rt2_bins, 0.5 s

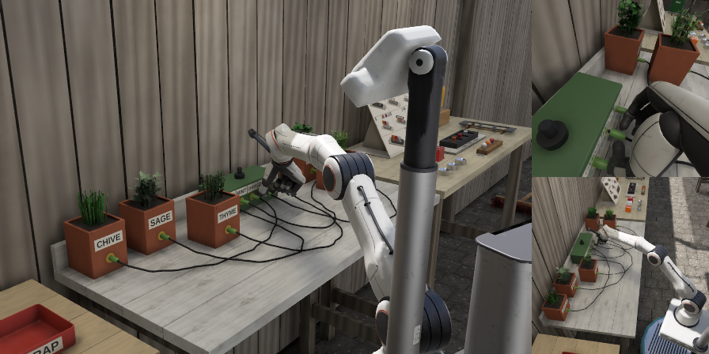R 907 -213 886, 40 24 -89, 33 -94 -11, 10, tips 23 43 154, 25 87 154, 9 62 97, -14 60 85, -31 58 77. Base. Camera -608 769 1573, 80 -51 -33, -54 -84 0

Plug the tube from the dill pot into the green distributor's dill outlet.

0 128 128 128 128 128 128 255 129 135 128 129 118 129 127 128 132 128 128 134 129 127 131 128 128 128
